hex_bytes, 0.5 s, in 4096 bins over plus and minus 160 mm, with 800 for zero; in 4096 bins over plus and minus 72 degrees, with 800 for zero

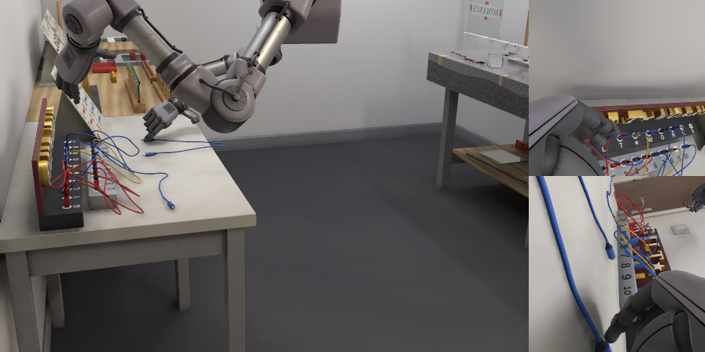R -390 633 2154, -71 68 -17, -2 -26 -97, 9, tips 13 31 123, 22 67 126, 5 44 72, -11 40 64, -27 37 58. L -387 279 1480, 25 46 85, 83 -55 5, 96, tips 15 12 123, 26 -105 124, 5 -106 125, -16 -106 122, -40 -102 103. Base. Camera 648, 0 34 94, 100 0 0

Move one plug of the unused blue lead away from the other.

7AA8B97767EB8017EAD2C8187E48068008008008007FE80C8037FC813800800800800800800800800800000800800800800800800800800800800800800800800800800800800
